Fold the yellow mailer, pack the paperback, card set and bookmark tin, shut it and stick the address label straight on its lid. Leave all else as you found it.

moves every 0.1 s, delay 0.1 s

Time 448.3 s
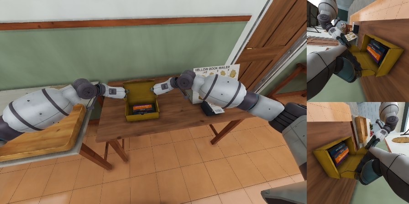C546 R506621391484570570403501477000t522548652i528565654m506566653e636585304 L451622383494570571400500491000t522452652i531436654m505434653e353583262 E491547

R492504490503512501500 L511504493504488500500
R497508485506507501500 L507508487506492500500
R500512481509504501500t503531486i501476488 L504512482509496501500
R503517479512502501500 L503517479511499502500i497522488
R504521479513500502500 L503520478513500502500
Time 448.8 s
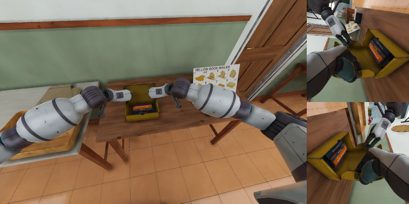C546 R504624386494563578400500493000t521549652i528566654m506566652e636596297 L454625378482563575403501476000t523452652i531435654m505435652e355593254 E491547

R504524480513498502500 L503523479513501502500
R504526481514498501500 L503525481514502503500
R504527484513498501500 L501526484513502503500
R504527486512498501500 L501526486512502503500
R504525490511497500500t503531486m500494498 L500524489511502503500
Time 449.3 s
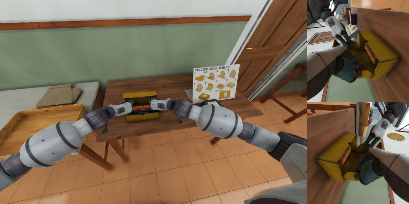C546 R506634377490543590401498490000t521549652i528565654m506566652e639608280 L455635369482543588402502479000t522452652i531436653m505435652e357607238 E491547

R503524492510498500500 L500523491509502503500m501507497
R502520494508499500500 L499518494507501502500
R502516496505500500500 L499515496505500501500
R501510498
hold
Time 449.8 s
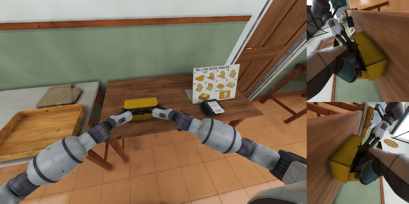C546 R508641374487529595401499487000t520549652i528565654m506566653e638617269 L455643366483529594402502481000t522452652i531436653m506435652e362617227 E491547

hold
L500502500
Rt504529487m501494497
Rt502515495i501488496m500497499 L500502500499500500500
Rt499500500i500501500m499500500
Rt500499500m500501500
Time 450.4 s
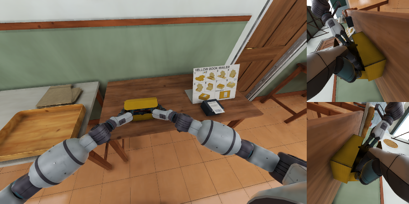C546 R508642374488528595401499487000t520547652i529566655m506567653e638617268 L455643366483528594402502482000t522452652i531436653m506435652e362617227 E491547

Rm500501500
Rt501500500i500501500m500501500 Lt505467485m501506498
Rt501500499i500502500m500502500
Rt501496499i500506500m500505500
Rt502491500i500511500m500510501
